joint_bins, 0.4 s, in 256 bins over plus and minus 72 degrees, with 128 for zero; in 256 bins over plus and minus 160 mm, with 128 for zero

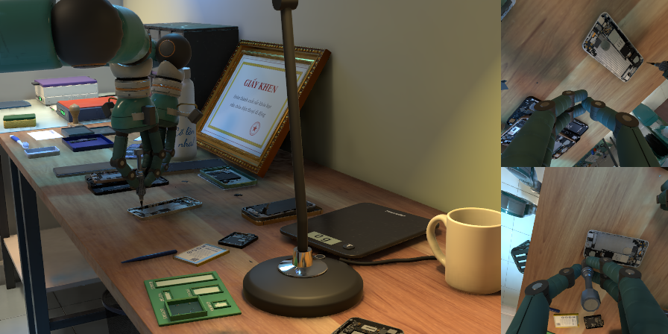R joints 110 56 -80 100 92 -83 44, 512 -113 76, 0 0 -100, 91 41 0, 4, tips 0 -11 145, 12 10 146, -12 11 145. L joints 108 27 -70 47 -81 95 -95, 581 20 56, -28 -12 -95, -70 -65 29, 0, tips 0 4 144, 12 -4 146, -12 -4 146. Torso joints 382. Base. Camera 172 -1256 391, 43 87 -25, 90 -45 -2

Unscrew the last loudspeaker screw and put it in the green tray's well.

130 128 126 128 129 129 208 0 128 128 128 128 128 128 128 128 128 128 128 128 128 128 128 128 0 128 128 128 128 128 128 128 128 128 127 128 128 128
